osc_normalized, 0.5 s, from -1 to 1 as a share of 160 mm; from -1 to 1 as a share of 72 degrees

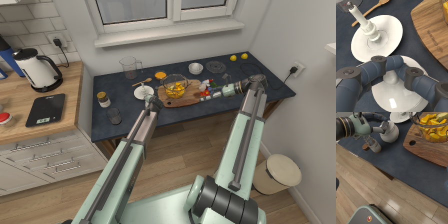R 542 -382 239, 46 68 -58, 59 -72 -37, 126, tips 0 -75 146, 12 74 147, -12 74 147. L 742 -105 99, 80 -2 -60, -30 -87 -38, 0, tips 0 12 144, 12 5 141, -12 -14 147. Camera 33 -21 830, 60 -17 -78, -27 -96 0

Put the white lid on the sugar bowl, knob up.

[0.000, 0.000, 0.000, 0.000, 0.000, 0.000, -1.00, 0.000, 0.000, 0.000, 0.000, 0.000, 0.000, 0.000, 0.000, 0.000, -0.005, -0.003, 0.054, 0.000, 0.000, 0.000, 1.00, 0.000, 0.080, 0.050, 0.000, -0.060, 0.032, 0.000, -0.062, 0.038]
